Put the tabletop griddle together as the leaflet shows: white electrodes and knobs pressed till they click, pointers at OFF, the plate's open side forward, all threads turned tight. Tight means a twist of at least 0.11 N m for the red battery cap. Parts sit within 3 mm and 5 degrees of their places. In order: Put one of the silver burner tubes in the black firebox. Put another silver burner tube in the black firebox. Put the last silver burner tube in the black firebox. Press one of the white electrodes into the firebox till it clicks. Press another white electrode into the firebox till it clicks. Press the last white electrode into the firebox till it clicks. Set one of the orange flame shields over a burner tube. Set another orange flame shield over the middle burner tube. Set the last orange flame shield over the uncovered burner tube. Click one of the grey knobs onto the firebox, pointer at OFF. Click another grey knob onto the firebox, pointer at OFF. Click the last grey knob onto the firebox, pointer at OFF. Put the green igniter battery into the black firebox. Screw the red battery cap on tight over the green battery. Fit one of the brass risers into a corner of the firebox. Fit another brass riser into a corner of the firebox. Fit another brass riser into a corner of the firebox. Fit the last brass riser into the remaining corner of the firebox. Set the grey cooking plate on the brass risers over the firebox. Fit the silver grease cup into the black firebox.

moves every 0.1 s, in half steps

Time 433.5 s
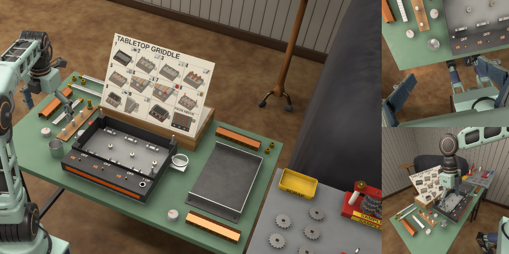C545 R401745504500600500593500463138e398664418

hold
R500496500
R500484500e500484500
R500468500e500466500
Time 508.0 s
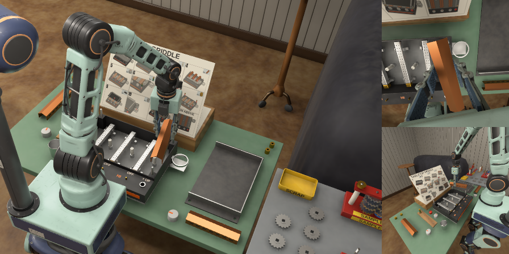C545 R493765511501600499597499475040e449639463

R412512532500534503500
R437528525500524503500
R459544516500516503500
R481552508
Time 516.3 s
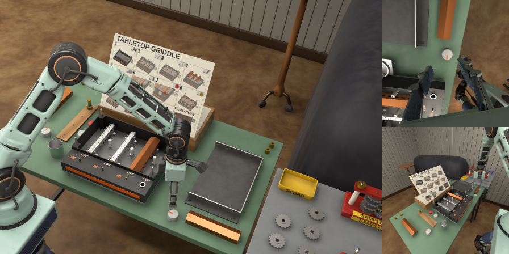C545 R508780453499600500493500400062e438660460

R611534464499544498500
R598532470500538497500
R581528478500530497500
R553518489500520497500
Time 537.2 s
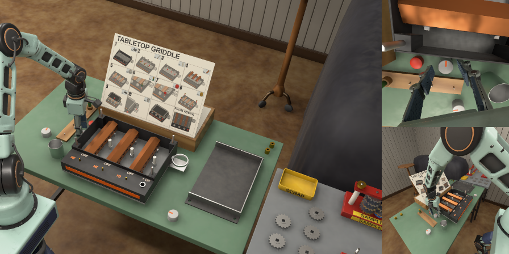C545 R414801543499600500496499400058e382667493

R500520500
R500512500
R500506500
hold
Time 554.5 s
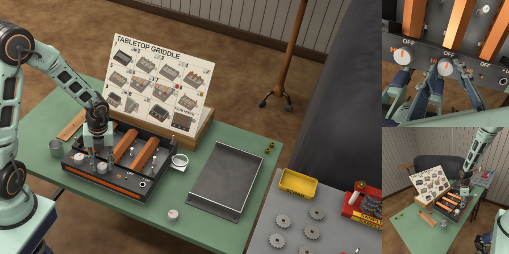C545 R442786487499600500599501513044e403644458

R500500500500500500500
hold
R500500500
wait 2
R500490500
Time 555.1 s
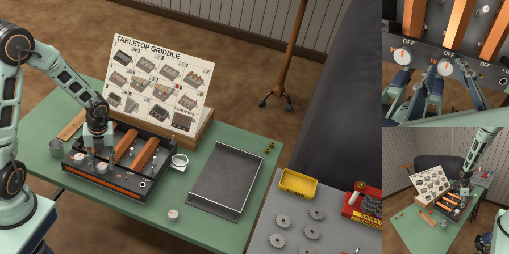C545 R442786487499600500599501513048e403644458

R502476499
R506458498500498500500
R515448493500496500510
R533458483500494500500
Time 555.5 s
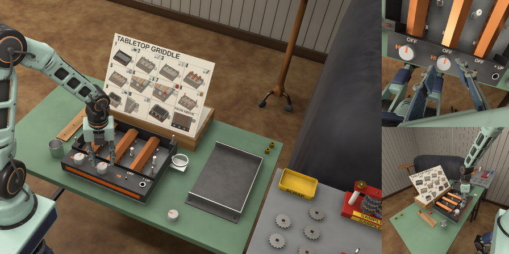C545 R444778486500600500599500515048e400641451

R551476470498490501500
R577490458498484501500
R595498448500480500500
R605502445500478500500
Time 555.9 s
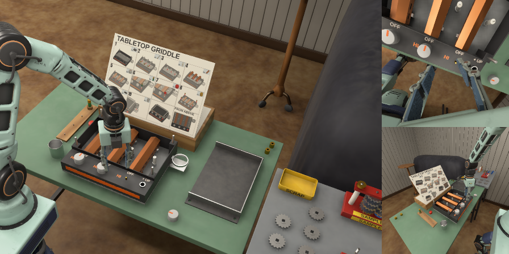C545 R459774478499600500597501526058e406641450

R610502441499476498500
R613510438499474498500e565526518
R613520438500474497500e575534518
R611538440500476497500
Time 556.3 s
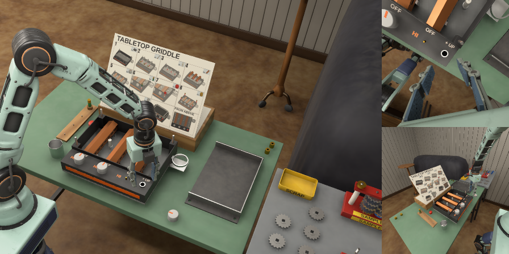C545 R483776465499600500590501543058e421647453

R605552445499478498500
R591558452499480498500
R571554463500484497500
R549540474500490497500
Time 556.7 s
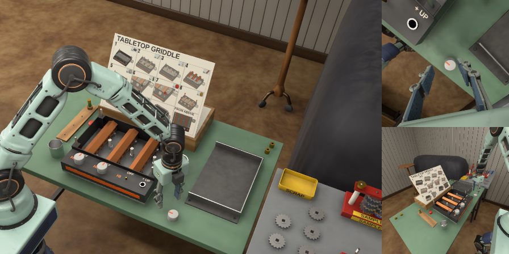C545 R503788454498600500583502556058e440658453

R528524487500494497500
R513510494
hold
hold
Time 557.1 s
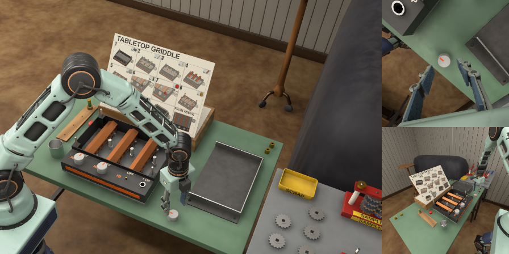C545 R507791452499600500582501558058e444661452

hold
hold
R498504501
R497510500500502500500
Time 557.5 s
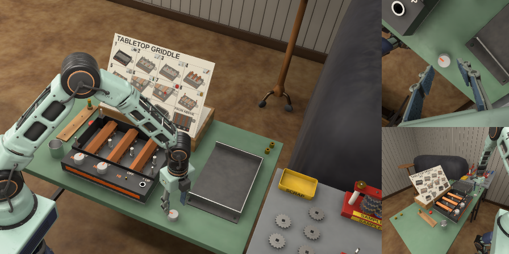C545 R507791452500600500582500558058e444661453

R497518500500506500500
R497526497500508500500
R497534497500506500500
R497538500500506500500
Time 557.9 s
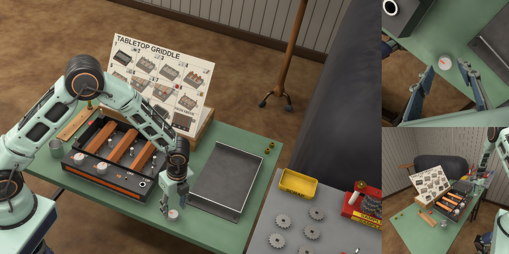C545 R506796452500600500584501554058e446663453

R498536501
R500530500500502500472e514518507
R500522500e510512505
R500512500e505506503
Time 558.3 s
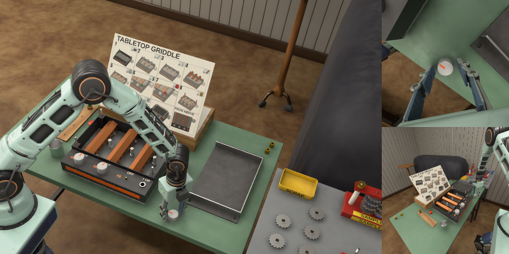C545 R506803452499600500585501552050e449667455

Re501502502
hold
hold
hold
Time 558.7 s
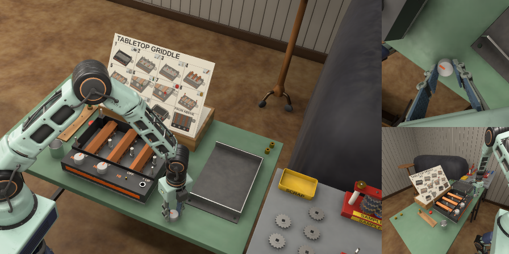C545 R506803452499600500585501552036e450667455

R498492501
R496480501500502500490
R487458500500510500500
R476438499500520500500
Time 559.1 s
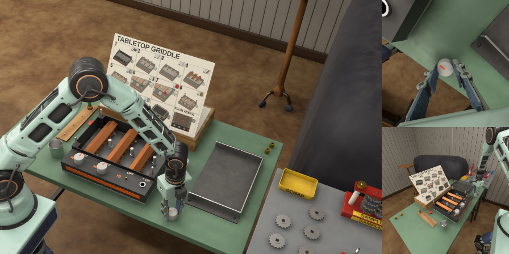C545 R505799452500600500587500550036e446664454

R463424503500532500500
R448420507500542500500
R435426513500554500500
R426440518500564503500
